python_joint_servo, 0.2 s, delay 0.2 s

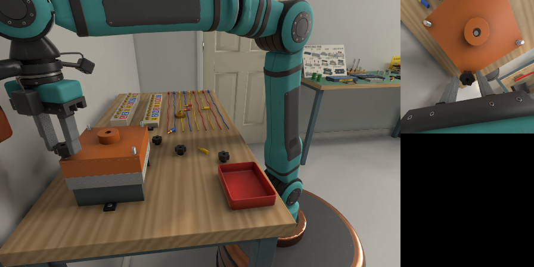R joints -39 7 85 0 88 -45, 584 419 148, 0 0 -100, -99 11 0, 40. Camera 273 731 349, 14 -88 -45, -99 -15 -1
arm.servo_j([-0.675, 0.122, 1.477, 0.002, 1.538, -0.788])
arm.gripper.move(0.040)

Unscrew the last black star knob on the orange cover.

arm.servo_j([-0.676, 0.122, 1.477, 0.002, 1.539, -1.298])
arm.gripper.move(0.003)
